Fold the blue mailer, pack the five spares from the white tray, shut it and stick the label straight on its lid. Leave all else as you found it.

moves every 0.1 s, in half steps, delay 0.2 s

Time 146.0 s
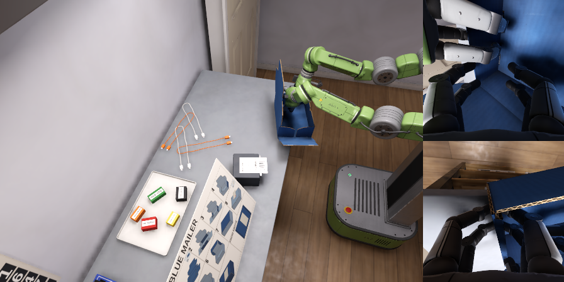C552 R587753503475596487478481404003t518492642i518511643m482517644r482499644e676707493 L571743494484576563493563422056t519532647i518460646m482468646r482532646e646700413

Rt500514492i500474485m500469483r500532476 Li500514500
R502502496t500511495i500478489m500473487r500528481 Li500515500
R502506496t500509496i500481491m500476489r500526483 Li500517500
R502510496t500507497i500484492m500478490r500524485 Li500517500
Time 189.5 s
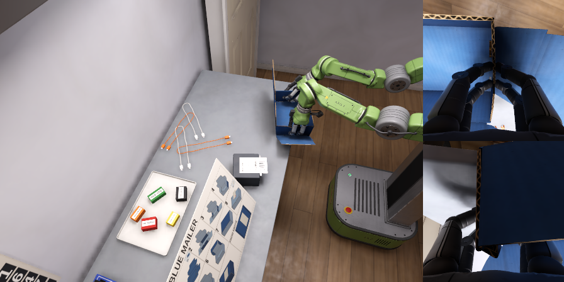C552 R578752508438578507482494402005t518491643i518512643m482516644r482496646e691715488 L576750449490600501491500400000t518507646i518494646m482494646r482507646e648697410

L501518498498500488500t500474483i500537472m500537473r500462472
L501524498498500488500r500463473
L502528496499500487500m500536474r500463474
L500532496497500486500
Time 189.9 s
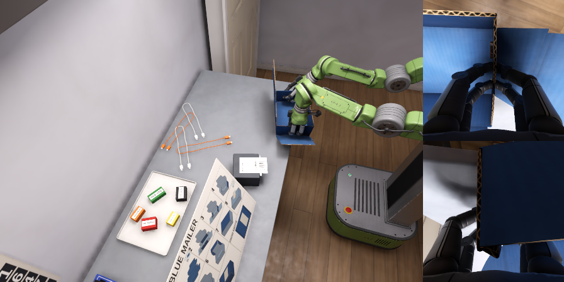C552 R578752508438578507482494402005t518491643i518512643m482516644r482496646e691715488 L576751450497600500491500400000t518507645i518494646m482494645r482506645e644695412

Rm500485493 L500536496497500486500
hold
hold
R498504499500500504500 L502534496
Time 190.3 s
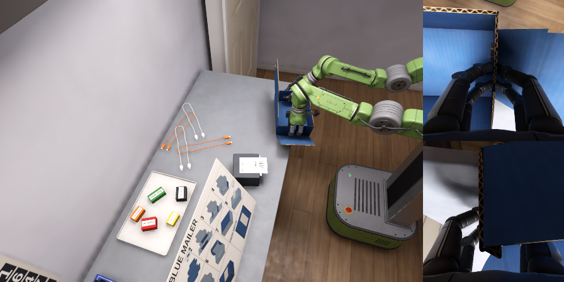C552 R578751508438578507482494402005t518491643i518512643m482516644r482496646e691715488 L576752450502600500491500400000t517506645i518494645m482494645r482506645e641693413

R498504499502500512500
R498504499501498513500 L502532496
R498504499501498513500 L500530496499500493500
R498506499501500513500r500521488 L500526496
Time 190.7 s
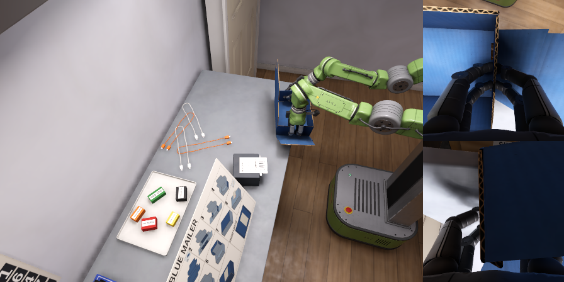C552 R579752508433574507482494402005t518491643i518512643m482516644r482496646e694717488 L576752450502600500491500400000t517506645i518494645m482494645r482506645e641693413

R498508499501500513500i500490496 L500524496
R498508499503500514500
R498510499503500514500i500490497
R498516499503500514500
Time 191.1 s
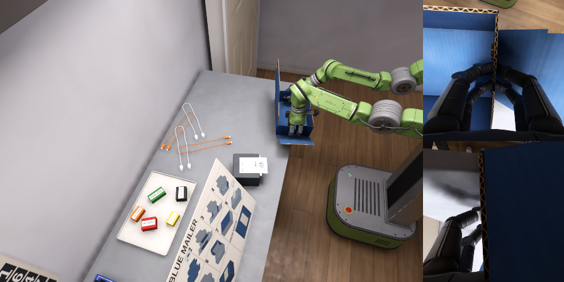C552 R579752508427568508483493402004t518491642i518512642m482516644r482496646e698719487 L576752450503600500491500400000t517506645i518494645m482494645r482506645e640693413

R497520501502500516500
R496524500501500518500 L499522497
R496528500501500518500i500489496m500487495
R496530500503500514500
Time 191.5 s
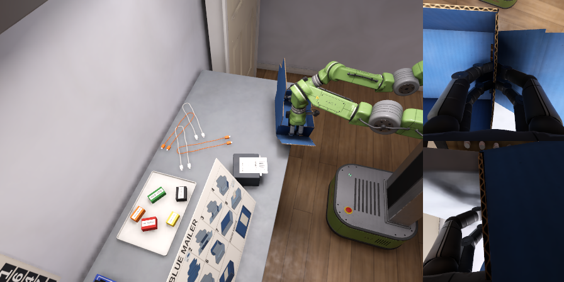C552 R579751508423563508483492402004t518491642i518512643m482516644r482496646e701720487 L576752450503600500491500400000t517506645i518494645m482494645r482506645e641693413

hold
hold
R491532501501500509500t500508497i500485494m500482492r500525484 L494520500
R487532501500500506500t500516491i500473485m500470483r500536473 L492520499
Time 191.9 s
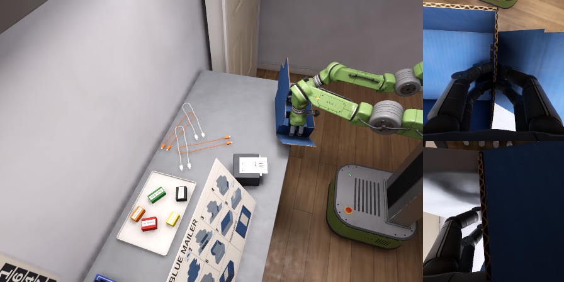C552 R579751508422562508483493402005t518491642i518512643m482516644r482496646e702720486 L576752450503600500491500400000t517506645i518494645m482494645r482506645e641693413

R484530502498500504500t500517490i500472484m500468482r500537471 L489520500
R482528501498500504500 L487520499
R480526500498500504500i500472484 L487522499
R480522500498500504500 L489522500
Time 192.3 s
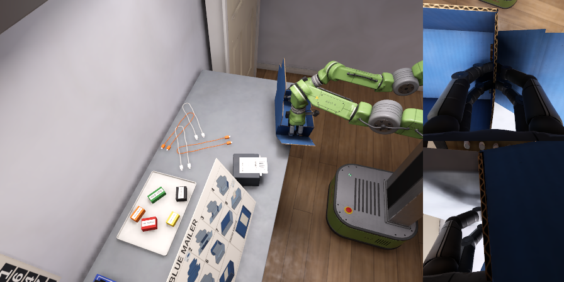C552 R579752509426566508483492402003t518493642i518512642m482515644r482497646e699719487 L575752450503600500491500400000t517506645i518494645m482494645r482506645e639692413

R478520501500500504500 L487522499
R476518501500500504500 L487522499
R483518499499500502500 L490522498
R487516501499500502500
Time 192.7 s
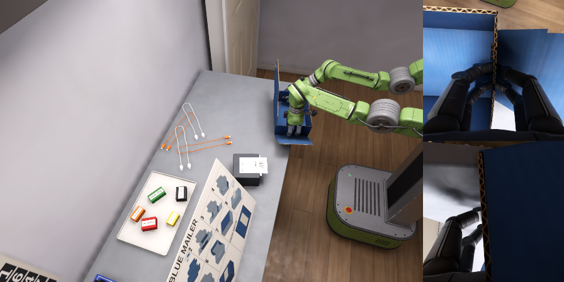C552 R576753509429570506483491402003t518492642i518512642m482516644r482497646e695718488 L573752450504600500491500400000t517506645i518494645m482494645r482506645e638692414

Re497512501
L500522496
hold
hold
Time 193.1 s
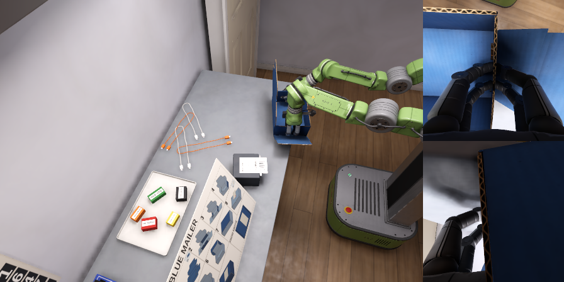C552 R575753509429570505483491402003t518492642i518511642m482516644r482497645e693718488 L573752450504600500491500400000t517506645i518494645m482494645r482506645e637692414

R496518500506502502500
R494520500512502503500
R494520498514502504500
R496522498515502506500
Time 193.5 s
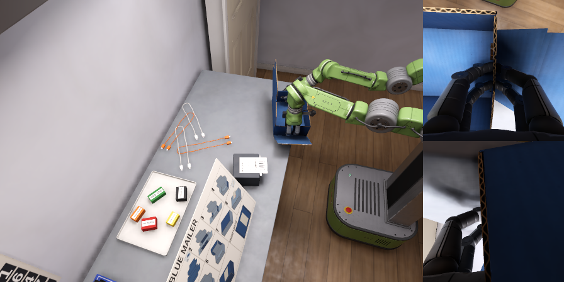C552 R575753509429570507484494402003t518493642i518512642m482516644r482497645e693718488 L573752450504600500491500400000t517506645i518494645m482494645r482506645e637692414

R496524498515504506500
R496526498517506507500
hold
R496526498510506506500t500514492
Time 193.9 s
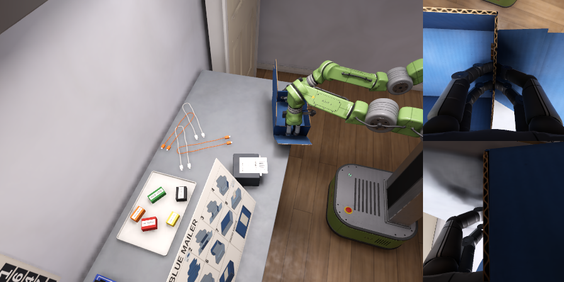C552 R575753509429569511485500401003t518495641i518514642m482515644r482497646e694719488 L573752450504600500491500400000t517506645i518494645m482494645r482506645e637692414

hold
hold
Rt500497499i500488494
Rt500486500i500506499
Rt500488498i500507498
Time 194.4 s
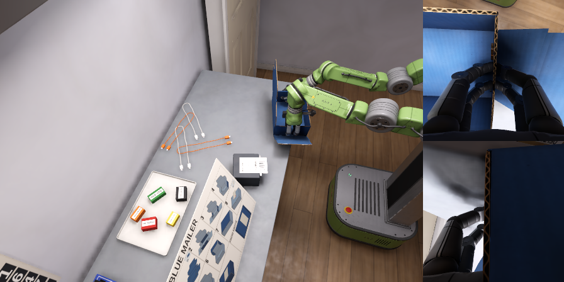C552 R575753509429570511486501401003t518495641i518514642m482515644r482496646e694719488 L573752450504600500491500400000t517506645i518494645m482494645r482506645e637692414

Rt500488500i500507498
Rt500499501i500509499
Rt500503502i500504501
Rt500505501i500500502
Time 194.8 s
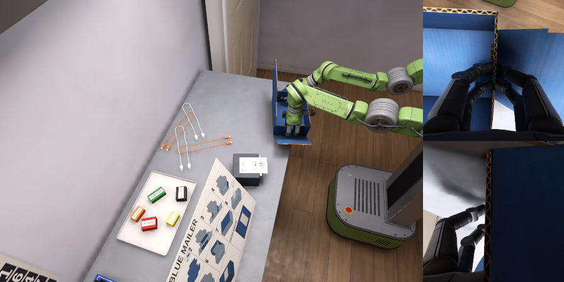C552 R575753509429570512486502401023t518481640i518521640m482516644r482497645e694719487 L573752450504600500491500400000t517506645i518494645m482494645r482506645e637692414

hold
hold
hold
R495520496502506494500
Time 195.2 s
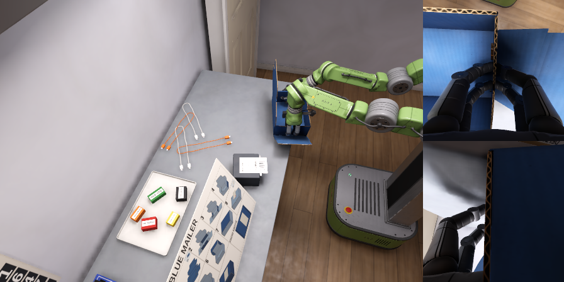C552 R575753509429570512486503401021t518486642i518523642m482516644r482497645e694719487 L573752450504600500491500400000t517506645i518494645m482494645r482506645e637692414

R495516496500506478500
R497510497497504471500
R497508497495502465500
R496506498494500463500
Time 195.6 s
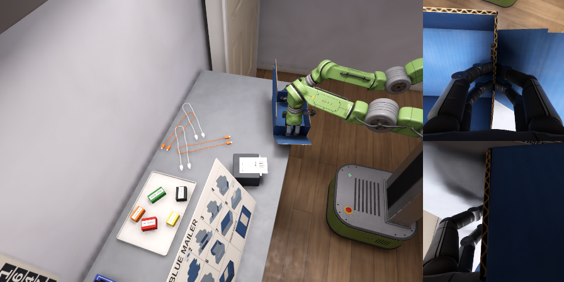C552 R575753509437577512485503401020t518486642i518522642m482515643r482497645e687715488 L573752450504600500491500400000t517506645i518494645m482494645r482506645e637692414

R497502497495498461500
R499502497495498461500
R499500497495498461500
R499502497496498474500
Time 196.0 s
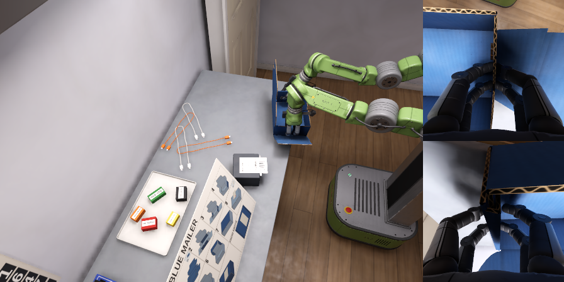C552 R575751509458590509486503401020t518486642i518522642m482515643r482497645e674707491 L573752450504600500491500400000t517506645i518494645m482494645r482506645e637692414

hold
R501506498500500496500
hold
Rt500501505i500493502
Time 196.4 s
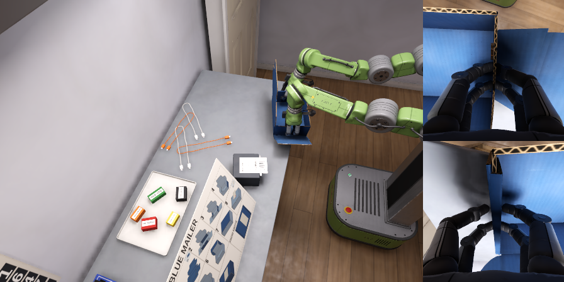C552 R575751509470595506487502401020t518486642i518522642m482515643r482497645e669703492 L573752450504600500491500400000t517506645i518494645m482494645r482506645e637692414

Rt500514499i500490499
Rt500516497i500489498
Rt500517494i500487496
Rt500516493i500486495
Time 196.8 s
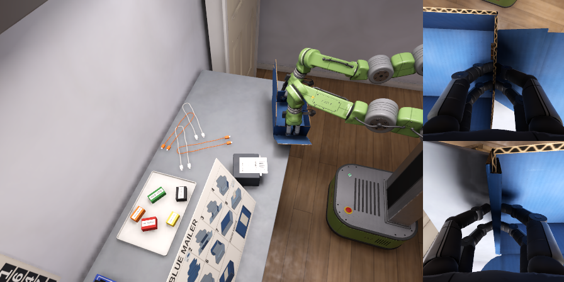C552 R575751509470595506487502401006t518495643i518516643m482515643r482497645e669703492 L573752450504600500491500400000t517506645i518494645m482494645r482506645e637692414

Rt500520490i500486494
Rt500521489
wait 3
R500508494508502497500
R499508493515502495500
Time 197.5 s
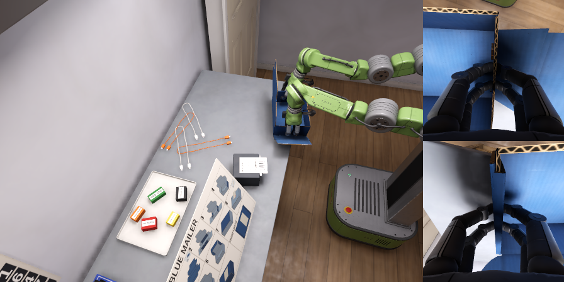C552 R576751509470595506487503401003t518498644i518517643m482517643r482498645e669703492 L573752450504600500491500400000t517506645i518494645m482494645r482506645e637692414

R499510491519500495500
R499510491519500495500
R499512493519502495500
R499512493519502495500
